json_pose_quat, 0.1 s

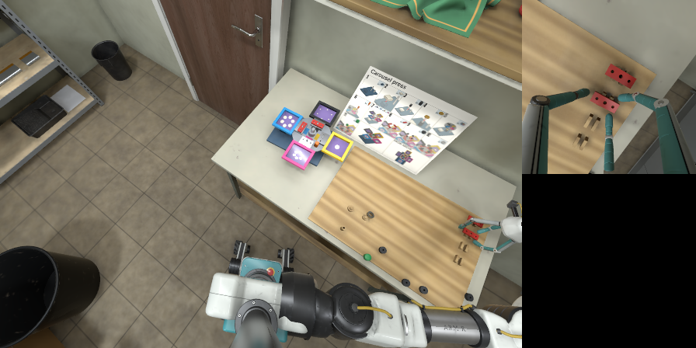R 363 -810 31, 0 0 -100, -45 -89 0, 56, tips 0 -50 200, 23 14 199, -23 14 199. Base. Camera 133 -5 958, 36 6 -93, 16 -99 -1
{"arm": {"position": [0.363, -0.810, 0.031], "rotation": [0.001, 0.973, -0.233, 0.000], "gripper": 0.056, "thumb": [0.000, -0.050, 0.200], "index": [0.023, 0.014, 0.199], "middle": [-0.023, 0.014, 0.199]}, "base": [0.000, 0.000, 0.000]}

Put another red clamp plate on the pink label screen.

{"arm": {"position": [0.363, -0.810, 0.028], "rotation": [0.000, 0.973, -0.233, 0.001]}}
